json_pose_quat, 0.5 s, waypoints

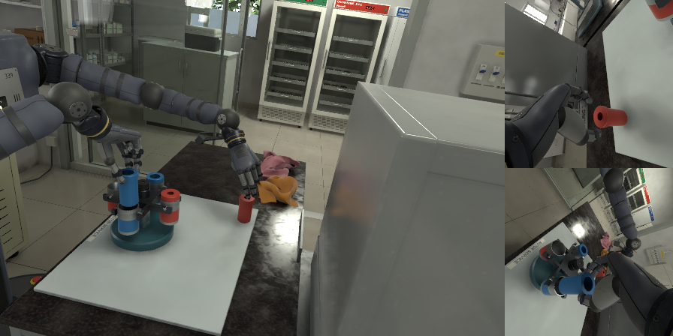R 529 -78 232, 33 7 -94, -9 100 4, 40, tips 15 19 124, 24 74 125, 5 74 125, -10 42 56, -22 41 51. L 772 185 124, 33 14 -93, -49 87 -5, 56, tips 15 -11 124, 24 -82 125, 7 -83 125, -10 -40 66, -22 -39 60. Camera 935 -724 599, -16 90 -40, 97 23 13
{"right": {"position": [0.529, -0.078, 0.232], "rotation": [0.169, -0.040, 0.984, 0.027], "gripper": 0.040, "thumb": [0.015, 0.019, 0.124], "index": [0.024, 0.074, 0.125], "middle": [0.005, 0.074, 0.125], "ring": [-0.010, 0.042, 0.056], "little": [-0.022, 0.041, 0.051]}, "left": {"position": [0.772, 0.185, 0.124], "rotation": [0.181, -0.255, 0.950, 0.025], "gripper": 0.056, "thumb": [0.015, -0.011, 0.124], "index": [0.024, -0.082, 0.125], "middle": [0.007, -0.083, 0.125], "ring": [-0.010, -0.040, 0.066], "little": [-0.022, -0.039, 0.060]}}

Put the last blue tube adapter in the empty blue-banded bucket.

{"right": {"position": [0.529, -0.078, 0.200], "rotation": [0.157, -0.039, 0.986, 0.027], "gripper": 0.025, "thumb": [0.020, 0.062, 0.108], "index": [0.021, 0.051, 0.118], "middle": [0.006, 0.052, 0.117], "little": [-0.021, 0.040, 0.052]}, "left": {"position": [0.773, 0.185, 0.124], "little": [-0.021, -0.039, 0.059]}}
